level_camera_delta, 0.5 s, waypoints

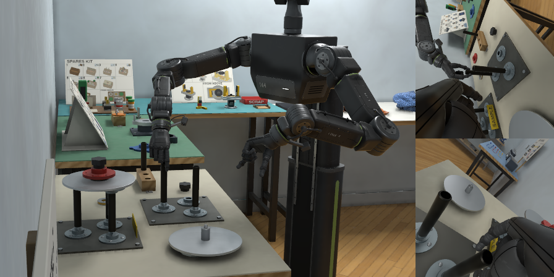R -128 496 1833, 0 100 0, 4 0 -100, 12, tips 7 23 105, 22 57 106, 6 38 58, -8 34 52, -18 34 47. L 131 448 1637, -46 82 -35, 60 0 -80, 61, tips 13 11 103, 13 -89 104, 5 -37 63, -8 -34 56, -18 -33 50. Base. Camera 649, 0 21 98, 100 -2 0

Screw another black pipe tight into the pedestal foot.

R500500500500500500488t503515499i499484497m500500498r500500500l500500500 L500500500500500500501t500500500i500500500m500500500r499500500l500500500 B500500500
